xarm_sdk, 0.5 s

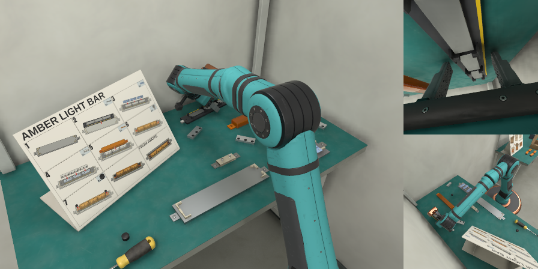R 861 -284 17, 3 -64 -77, 100 5 0, 64. Camera 26 399 732, 62 -47 -63, -61 -79 -1
arm.set_servo_cartesian([861.4, -283.8, 17.3, 180.0, 39.8, 92.7])
arm.set_gripper_position(494)

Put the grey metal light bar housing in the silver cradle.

arm.set_servo_cartesian([861.5, -283.7, 17.1, 180.1, 40.0, 92.8])
arm.set_gripper_position(275)
